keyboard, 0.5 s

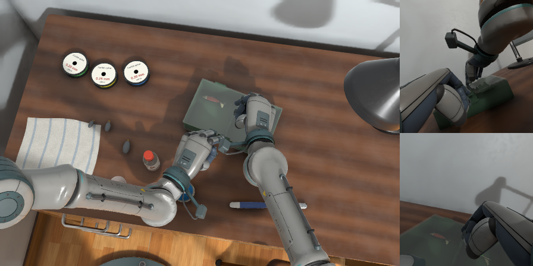R 91 928 371, -35 80 49, 37 -35 86, 0, tips 22 45 80, 18 50 119, 6 36 86, -9 32 78, -20 32 71. L 41 934 270, 52 73 44, -24 63 -74, 0, tips 22 -45 80, 16 -64 122, 6 -36 87, -9 -31 78, -20 -32 71. Camera 1721, 0 95 30, 100 1 0

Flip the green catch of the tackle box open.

L> a3 f10 s8 index 2 8 -4
